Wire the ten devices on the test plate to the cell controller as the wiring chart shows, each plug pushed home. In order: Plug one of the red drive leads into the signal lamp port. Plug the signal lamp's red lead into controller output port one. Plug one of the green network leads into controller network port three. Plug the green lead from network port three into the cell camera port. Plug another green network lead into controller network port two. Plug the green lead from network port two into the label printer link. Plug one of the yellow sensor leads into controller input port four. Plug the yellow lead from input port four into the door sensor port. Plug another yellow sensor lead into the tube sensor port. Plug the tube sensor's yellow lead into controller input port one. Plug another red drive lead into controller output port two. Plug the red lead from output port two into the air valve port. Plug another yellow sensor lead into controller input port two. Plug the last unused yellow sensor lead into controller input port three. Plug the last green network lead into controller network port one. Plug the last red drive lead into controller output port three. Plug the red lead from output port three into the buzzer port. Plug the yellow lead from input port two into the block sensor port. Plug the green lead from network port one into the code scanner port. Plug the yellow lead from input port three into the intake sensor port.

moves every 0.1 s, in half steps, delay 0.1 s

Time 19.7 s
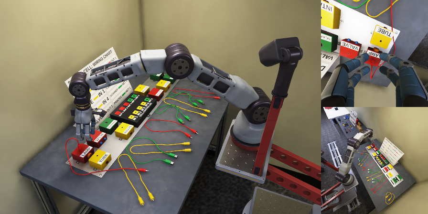C536 R419692465496600498495498400021t518481647i518519647m482519646r482481647e514614478

R594490466495504450500t500501500i500499500m500499500r500502500
R592502466495506450500t500499501r500498501
R590518468495506450500t500497501r500495501
R588528468495506450500
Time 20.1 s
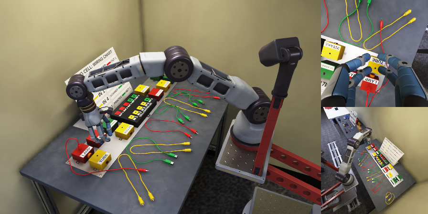C536 R441691458531595494490497401016t518484646i518516646m482516646r482485647e513616475

R586542470495504448500
R584548467495504448500
R582552469495506450500
R580552471495506452500
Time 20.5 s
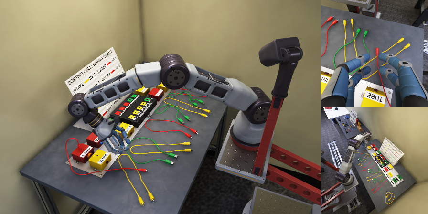C536 R460699450563577490486498401018t518483646i518517646m482517646r482483646e510622473

R568554476497504460500
R551556481498502470500
R533550488497502480500
R516544493499502490500
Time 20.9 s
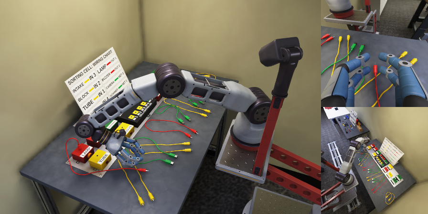C536 R474710446581557486483500401018t518483646i518517646m482517646r482482646e506630470

R506530498
R502520500
hold
hold
